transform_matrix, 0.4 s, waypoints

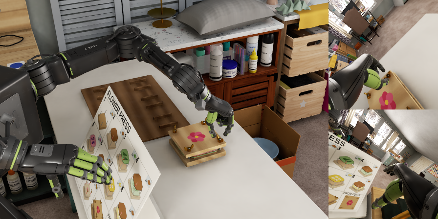R 451 -117 267, 36 21 -91, 78 46 42, 96, tips 15 -12 123, 21 106 124, 4 107 125, -13 107 122, -28 105 102. L 571 406 83, 0 0 -100, -81 -59 0, 11, tips 14 -28 125, 15 -65 126, 7 -44 74, -10 -40 66, -21 -39 59. Base. Camera 918 -630 870, -39 75 -54, 90 44 -4
right matrix: -0.509 0.780 0.364 0.451 0.861 0.461 0.214 -0.117 -0.001 0.422 -0.907 0.267; gripper: 0.096; thumb: 0.015 -0.012 0.123; index: 0.021 0.106 0.124; middle: 0.004 0.107 0.125; ring: -0.013 0.107 0.122; little: -0.028 0.105 0.102
left matrix: 0.585 -0.811 0.000 0.571 -0.811 -0.585 0.000 0.406 0.000 0.000 -1.000 0.083; gripper: 0.011; thumb: 0.014 -0.028 0.125; index: 0.015 -0.065 0.126; middle: 0.007 -0.044 0.074; ring: -0.010 -0.040 0.066; little: -0.021 -0.039 0.059
base: 0.000 0.000 0.000

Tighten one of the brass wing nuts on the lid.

right matrix: -0.508 0.780 0.364 0.451 0.861 0.461 0.214 -0.117 -0.001 0.422 -0.906 0.267; thumb: 0.014 -0.012 0.123; middle: 0.004 0.106 0.125; little: -0.029 0.105 0.102
left matrix: 0.800 -0.600 -0.004 0.563 -0.600 -0.800 0.007 0.412 -0.007 -0.003 -1.000 0.100; thumb: 0.015 -0.028 0.125; little: -0.021 -0.039 0.060
